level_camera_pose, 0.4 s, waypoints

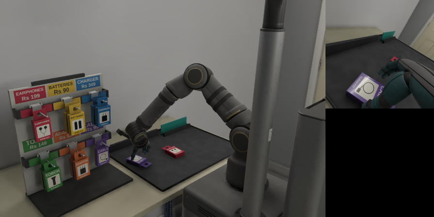R -106 635 1177, -30 93 22, 59 0 81, 65, tips 12 0 105, 18 78 105, 3 78 105. Base. Camera 682, 0 34 94, 100 0 0
R473659544470593522559500581065t500500500i500500500m500500500 B500500500

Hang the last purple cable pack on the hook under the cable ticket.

R473665544470593523560499580065
